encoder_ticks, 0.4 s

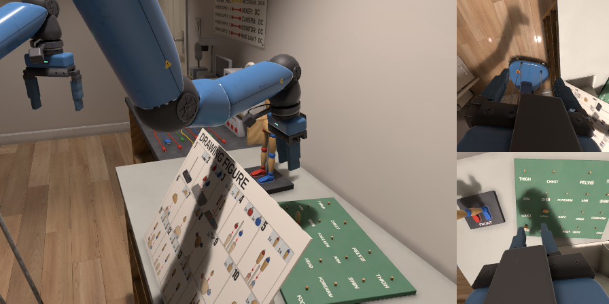R joints 41 18 79 -5 -87 25, 454 -560 954, 8 -17 -98, -91 -41 0, 33. L joints -25 23 93 0 -115 25, 512 13 1061, 0 0 -100, 0 -100 0, 94. Torso joints 840. Base. Camera -329 -408 1325, 91 0 -41, 1 -100 3
2511,2258,2942,1996,1057,2332,33,1763,2305,3101,2048,739,2334,94,840,0,0,2048

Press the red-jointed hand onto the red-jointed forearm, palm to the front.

2552,2281,2754,1988,1202,2418,33,1763,2305,3100,2048,740,2333,94,840,0,0,2048
